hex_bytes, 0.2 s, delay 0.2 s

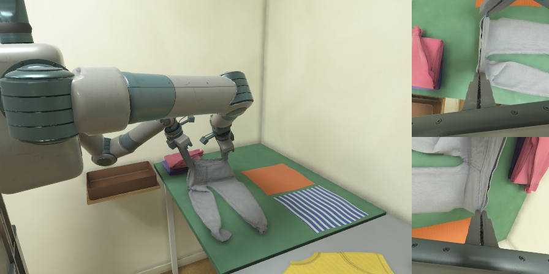R 70 504 1162, 9 83 56, -34 -50 80, 3. L -87 503 1097, 27 92 28, 58 8 -81, 3. Base. Camera 1414, -1 33 94, 100 3 0

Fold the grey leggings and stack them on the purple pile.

83F7B17C67F17FB816FFF7B88397E07F180381EFFF85B7F281C
